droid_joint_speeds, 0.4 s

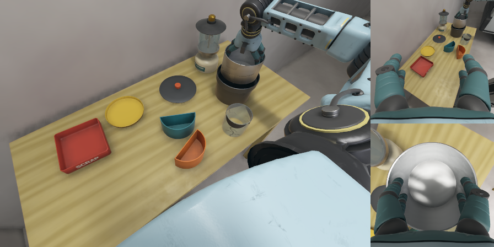R joints 50 87 -53 97 -111 82 -15, 448 -557 203, 15 -31 -94, -90 -44 0, 109, tips 18 -63 132, 19 62 132, -19 61 132, -19 -63 132. L joints -8 58 55 130 -58 89 -115, 350 278 450, 45 -76 -47, -87 -49 -5, 112, tips 19 66 131, 19 -66 131, -19 -66 131, -19 66 131. Torso joints 768. Base. Head -35 58. Camera 109 -40 634, 43 -30 -85, -57 -82 0

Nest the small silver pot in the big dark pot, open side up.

[-0.14, -0.03, -0.11, -0.02, -0.09, -0.24, 0.11, 0.00, 0.000, -0.002, -0.004, 0.000, 0.000, 0.000, 0.000, 0.003, -0.003, 0.000, -0.005, -0.003, 0.00, 0.00, 0.00, 0.00, 0.00, 0.00, 0.00, 0.00, 0.000, 0.000, 0.000, 0.000, 0.000, 0.000, 0.000, 0.000, 0.000, 0.000, 0.000, 0.000, 0.000, 0.000, 0.000, 0.000, 0.00, 0.00]
